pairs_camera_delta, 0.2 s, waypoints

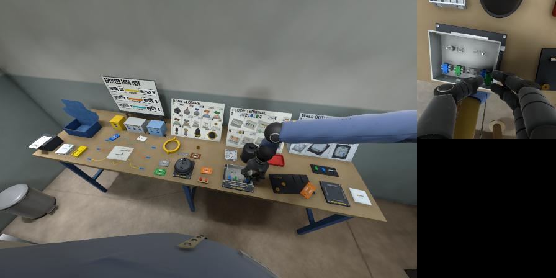R 253 226 834, -6 67 74, 99 11 -2, 14, tips 0 -17 176, 15 20 178, -15 19 178. Base. Camera 855, 0 -67 -74

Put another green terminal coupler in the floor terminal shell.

position x=-35 y=+4 z=+9 rotation rx=+0.5 ry=+1.6 rz=+4.2 grip=-13 thumb thumb_x=+0 thumb_y=+2 thumb_z=-1 index index_x=+0 index_y=-2 index_z=-1 middle middle_x=+0 middle_y=-2 middle_z=-1 | base forward=+0 left=+0 turn_left=+0.0
